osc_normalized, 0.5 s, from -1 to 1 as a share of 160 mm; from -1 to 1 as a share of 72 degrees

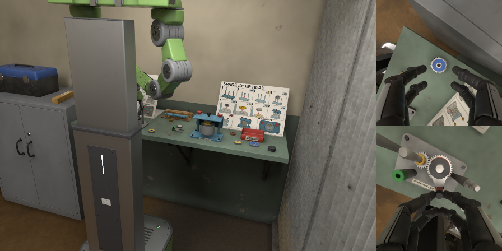R 300 83 90, 0 -1 -100, 44 -90 0, 10, tips 18 -12 147, 18 14 147, -18 6 144, -18 -7 144. L 378 452 90, 0 0 -100, 87 50 0, 50, tips 18 33 146, 18 -33 146, -18 -32 146, -18 33 146. Base. Camera -1030 -613 626, 89 25 -37, 28 -96 4

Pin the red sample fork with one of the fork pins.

[0.009, -0.001, -0.059, 0.000, 0.000, 0.000, 1.00, 0.000, 0.000, 0.000, 0.000, 0.000, 0.000, 0.000, 0.000, 0.000, 0.000, 0.000, 0.000, 0.000, 0.000, 0.000, 0.000, 0.000, 0.000, 0.21, 0.000, 0.000, 0.000, 0.000, 0.000, 0.000, 0.000, 0.000, 0.000, 0.000, 0.000, 0.000, 0.000, 0.000, 0.000]
